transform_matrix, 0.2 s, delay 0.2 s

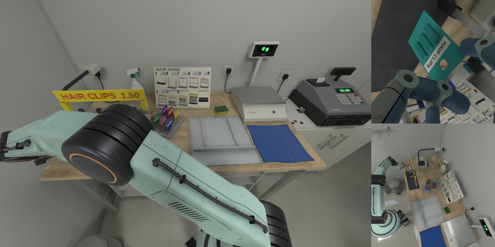R 567 361 171, 48 -26 -84, 74 -40 55, 58, tips 0 29 102, 36 20 147, -36 20 147. Base. Camera 39 167 678, 60 -37 -71, -52 -85 0
matrix: 0.475 0.735 0.483 0.567 0.880 -0.401 -0.255 0.361 0.006 0.546 -0.838 0.171; gripper: 0.058; thumb: 0.000 0.029 0.102; index: 0.036 0.020 0.147; middle: -0.036 0.020 0.147
base: 0.000 0.000 0.000

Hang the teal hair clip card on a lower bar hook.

matrix: 0.475 0.739 0.478 0.585 0.880 -0.396 -0.262 0.351 -0.004 0.545 -0.838 0.168; gripper: 0.043; index: 0.032 0.020 0.146; middle: -0.032 0.019 0.146
